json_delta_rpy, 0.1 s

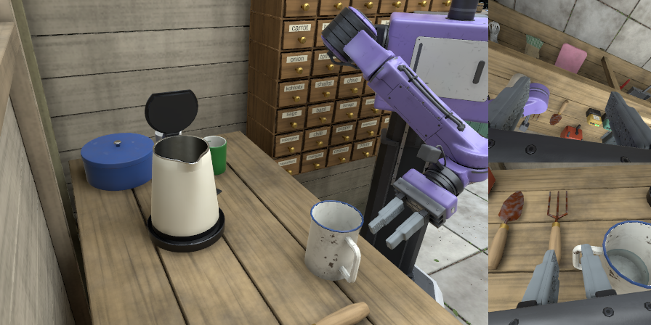R 620 -122 945, 59 -59 -55, -64 -76 13, 30. L 379 163 1220, 21 -13 -97, 53 85 0, 94. Camera 1189 -200 1360, -83 -27 -48, -33 95 3

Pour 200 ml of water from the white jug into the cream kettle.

{"right": {"position": {"x": -1.6, "y": 0.6, "z": -8.2}, "rotation": {"roll": -0.5, "pitch": -2.4, "yaw": -2.8}}}
